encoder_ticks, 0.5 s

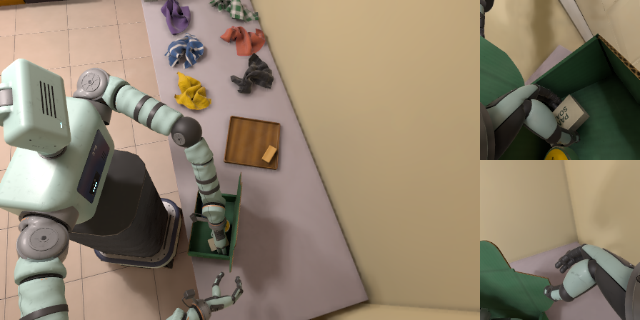R joints 74 86 -97 107 79 11 76, 518 -254 203, 17 85 -50, 98 -19 0, 36, tips 13 15 104, 18 64 105, 3 64 105. L joints 103 2 -134 68 14 1 116, 471 -125 17, 0 0 -100, -44 90 0, 53, tips 13 -6 105, 18 -72 105, 4 -72 105. Torso joints 322. Base. Camera 456 -299 1180, 5 42 -91, 99 10 10
2887,3024,940,3269,2944,2168,2908,36,13,15,104,18,64,105,3,64,105,3216,2071,525,2820,2207,2061,3368,53,13,-6,105,18,-72,105,4,-72,105,322,0,0,2048

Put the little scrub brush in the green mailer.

2887,3025,941,3270,2945,2168,2907,37,13,15,104,18,64,105,3,65,105,3291,2101,530,2887,2229,2065,3378,54,13,-6,105,18,-73,105,4,-73,105,322,0,0,2048
